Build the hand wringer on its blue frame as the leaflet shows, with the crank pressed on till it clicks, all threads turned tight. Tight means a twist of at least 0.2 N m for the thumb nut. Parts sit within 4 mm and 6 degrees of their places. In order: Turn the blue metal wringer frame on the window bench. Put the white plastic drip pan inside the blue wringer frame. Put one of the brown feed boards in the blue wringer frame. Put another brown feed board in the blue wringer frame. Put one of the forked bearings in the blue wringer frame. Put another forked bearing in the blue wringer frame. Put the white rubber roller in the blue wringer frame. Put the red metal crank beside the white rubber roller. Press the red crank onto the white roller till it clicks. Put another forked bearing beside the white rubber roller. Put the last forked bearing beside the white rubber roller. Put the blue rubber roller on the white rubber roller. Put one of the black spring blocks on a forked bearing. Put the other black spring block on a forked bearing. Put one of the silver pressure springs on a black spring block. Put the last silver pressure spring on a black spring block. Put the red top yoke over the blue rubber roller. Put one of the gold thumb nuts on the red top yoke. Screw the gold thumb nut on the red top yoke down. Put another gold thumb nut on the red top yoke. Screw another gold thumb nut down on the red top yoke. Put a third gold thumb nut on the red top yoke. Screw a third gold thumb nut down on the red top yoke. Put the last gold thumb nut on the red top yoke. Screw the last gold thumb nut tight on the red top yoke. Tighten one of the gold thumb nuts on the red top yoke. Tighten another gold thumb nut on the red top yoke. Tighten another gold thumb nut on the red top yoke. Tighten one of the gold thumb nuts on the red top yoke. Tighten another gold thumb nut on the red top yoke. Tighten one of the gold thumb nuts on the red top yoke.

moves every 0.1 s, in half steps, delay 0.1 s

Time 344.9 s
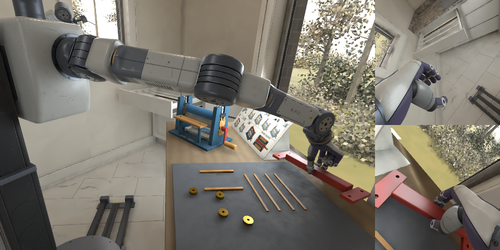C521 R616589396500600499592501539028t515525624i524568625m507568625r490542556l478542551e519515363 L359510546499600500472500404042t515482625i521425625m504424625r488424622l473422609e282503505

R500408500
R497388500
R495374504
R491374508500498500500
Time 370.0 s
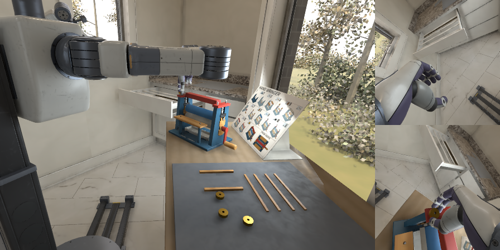C521 R496550513498600501485499599020t515527624i524563626m506561626r490543556l478542551e522507409 L358510546500600500472500404042t515482625i521425625m504424625r488424622l473422609e282504505

Rt500496500i500504500m500504500
Rt500494500i500508500m500509500r500499502l500499501
Rt500496500m500508500r500496504l501498505
Rt500499500i499503500m500505500r500499505l500499503
Rt500501500r500499503l501499505
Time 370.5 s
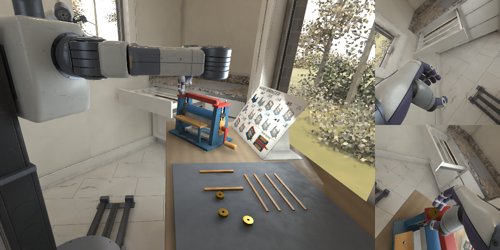C521 R496550512498600501485499599033t515522624i524571626m506570626r490541559l478540554e522507409 L359510546500600500472500404042t515482625i521425625m504424625r488424622l473422609e282504505

R490500490499498498500r500501504l501499504e501490492
R469498471499498496500
R475498469498498494500r500501503l500499502
R504498486m501498499r500500502
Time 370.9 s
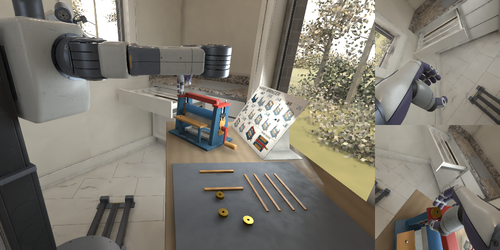C521 R493549510499600500485499599034t515523624i523570626m506574626r490541563l479539558e522505407 L359510546499600500472500404042t515482625i521425625m504424625r488424622l473422609e282504506

R541500503m501494498l500500501
R558502504m500491497r500499501
R548502515m499490497r500499501
R519502539i499494498
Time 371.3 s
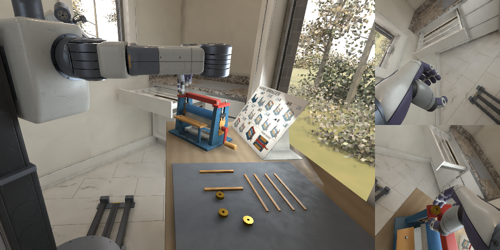C521 R499549510500600500484500599035t515523624i524576627m507570625r490541565l478539559e522506407 L358510546500600500472500404042t515482625i521425625m504424625r488424622l473422609e282504505

R487502547i499492498m500500501
R464500529i500497499m500503501
R460500505i500500501m500503501
R458500496t502502500i500501501
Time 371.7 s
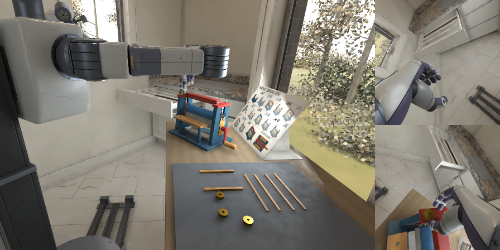C521 R497550516501600499484501599033t511521624i523568625m506569625r490540566l478539559e521506413 L359510546499600500472500404042t515482625i521425625m504424625r488424622l473422609e282504506

R461500481e502492490
R472500456t507507500
R498498453t505508500
R528500474t501502500
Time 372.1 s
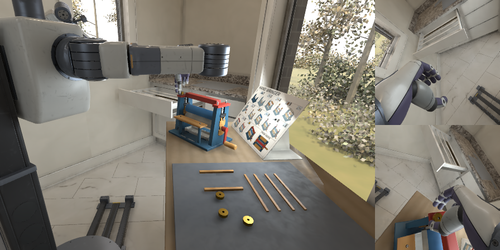C521 R491550511501600500484501599031t516524624i523569626m506570625r490540566l478539559e522505408 L358510546500600500472500404042t515482625i521425625m504424625r488424622l473422609e282504505

R550500498t499499500
R565502504m499495499
R550502516m499492499
R520502540m499495499
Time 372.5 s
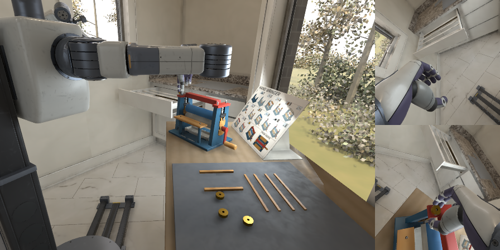C521 R499549510500600500484500599035t516524625i525576626m506571626r490540566l478539559e522506407 L358510546500600500472500404042t515482625i521425625m504424625r488424622l473422609e282504505

R484502547i499493499m500499500
R465500526i500498499m500501500
R460500505e498494507
R458500496i500501500e498490507
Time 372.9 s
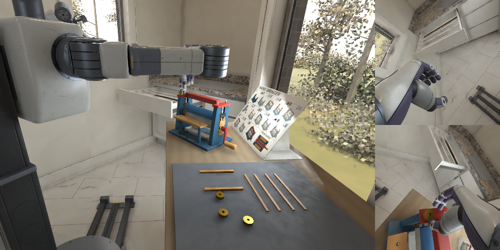C521 R497550516501600499484501599033t512521625i523569625m506569625r490540566l478539559e521506413 L359510546499600500472500404042t515482625i521425625m504424625r488424622l473422609e282504505

R460500483t505504500
R472500456t507508499
R498500450t505508499
R528500472t501502500
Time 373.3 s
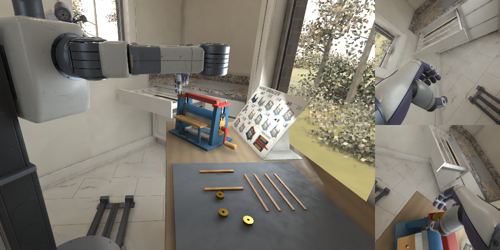C521 R491550511501600500484501599030t516524624i523570625m506570625r490540566l478539559e522505408 L358510546500600500472500404042t515482625i521425625m504424625r488424622l473422609e282504505

R550500498t499499500
R565502506
R550502516m499492498
R520502540i499495499m500495498
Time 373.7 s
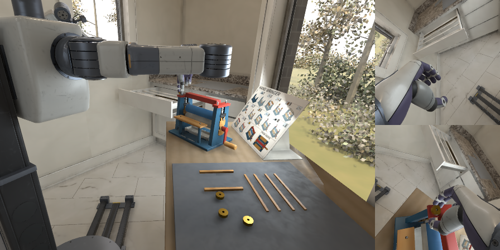C521 R499549510500600500484500599034t516524624i525576626m506571626r490540566l478539559e522506407 L358510546500600500472500404042t515482625i521425625m504424625r488424622l473422609e282504505

R486502545i499493499m500499500
R465500526i500498500e491490533
R460500505m500501500 Le499498498
R456498497i500501500m500501500
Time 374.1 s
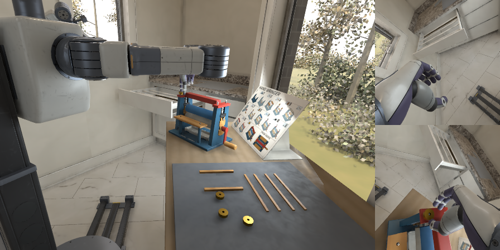C521 R497550516501600499484501599033t512521624i524569625m506569625r490540566l478539559e521505413 L359510546499600500472500404042t515482625i521425625m504424625r488424622l473422609e282504506

R460498483t505504500
R472500456t506507500
R499500452t505508500
R527500473t501502500
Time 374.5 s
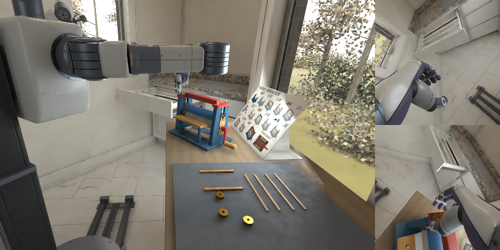C521 R491550511501600500484501599031t516524624i524570625m506570625r490540566l478539559e522504408 L358510546500600500472500404042t515482625i521425625m504424625r488424622l473422609e282504505

R550500498t499500500
R563502505t498498500m499494499
R550504516m499492498
R519502542i499494500m500494499
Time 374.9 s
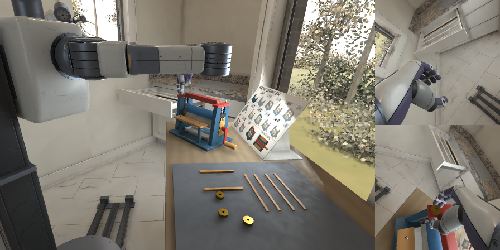C521 R499549510500600500484500599034t515524624i525576626m506571626r490540566l478539559e522505407 L358510546500600500472500404042t515482625i521425625m504424625r488424622l473422609e282504505

R486502545i499493499m500499500
R466500528m500501501
R461502503i500500499m500502500
R458500496i500501500
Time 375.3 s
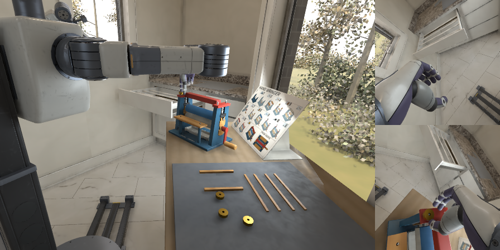C521 R497550516501600499484501599032t511521624i524568625m506569625r490540566l478539559e521505413 L359510546499600500472500404042t515482625i521425625m504424625r488424622l473422609e282504505

R461500481t506504500
R472500456t507507499
R496500451t506508499
R527500473t501502500
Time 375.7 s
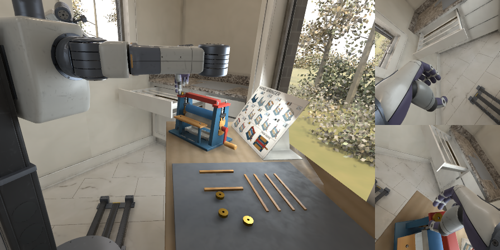C521 R491550511501600500484500599031t516524624i524570625m506570625r490540566l478539559e522505408 L358510546500600500472500404042t515482625i521425625m504424625r488424622l473422609e282504505

R550500498t499499500m500499500e503496487 Le500502500
R566502505
R551502518m499492498
R519502542m499494499
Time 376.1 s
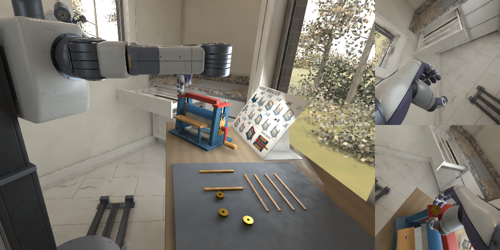C521 R499550510500600500484500599035t516524624i525576626m506571625r490540566l478539559e522505407 L358510546500600500472500404042t515482625i521425625m504424625r488424622l473422609e282504505

R484500547i499493499m500499500
R465500526i500498500
R461500503m500502500
R458500496i500501500
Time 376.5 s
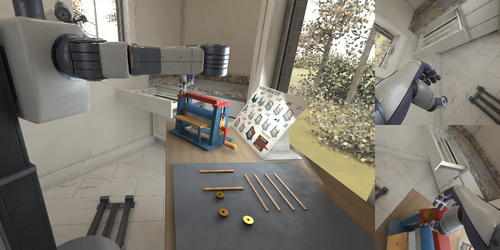C521 R497550516501600499484501599033t512521624i524569625m506569625r490540566l478539559e521505413 L359510546499600500472500404042t515482625i521425625m504424625r488424622l473422609e282504505

R462500482t505504500
R472498456t507507500
R496498451t505508500e512494449
R527500473t501502500
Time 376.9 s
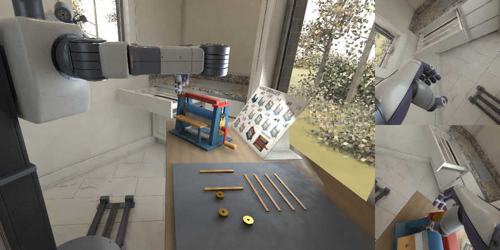C521 R491550511501600500484501599031t516524624i524570625m506570625r490540566l478539559e522505408 L358510546500600500472500404042t515482625i521425625m504424625r488424622l473422609e282504505

R550500498t499500500
R566504505t498498500m500494499
R551504518m499492499
R519504542i499494500m500494499
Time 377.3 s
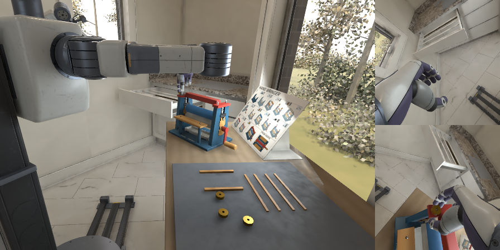C521 R499550510500600500484500599034t515524624i525576626m506571625r490540566l478539559e522505407 L358510546500600500472500404042t515482625i521425625m504424625r488424622l473422609e282503505

R484500547i499493499m500499500
R465498526m500501500
R460500505i499500500
R458500496t502502500i500501500
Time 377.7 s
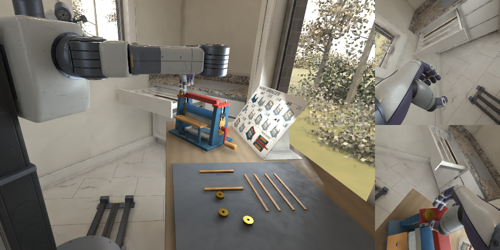C521 R497550516501600499484501599033t511521624i524568625m506569625r490540566l478539559e521505413 L359510546499600500472500404042t515482625i521425625m504424625r488424622l473422609e282503505

R461500481t506504500
R472498456t507508500e508492465
R496500451t505508499
R528500474t501502500
